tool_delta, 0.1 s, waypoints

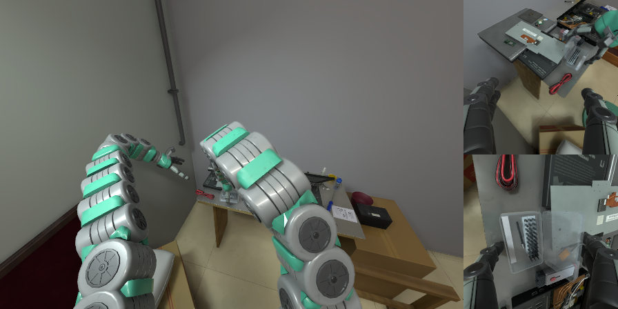R -9 699 684, 7 91 42, 15 -42 89, 120, tips 0 -69 146, 12 68 147, -12 68 147. L -260 589 729, 64 71 29, 41 0 -91, 126, tips 0 75 145, 12 -74 147, -12 -74 147. Camera 750, 0 56 83, 100 0 0

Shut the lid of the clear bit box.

R500493496492500500476t500511500i500485500m500485500 L500500500501500499500t500499500i500500500m500500500
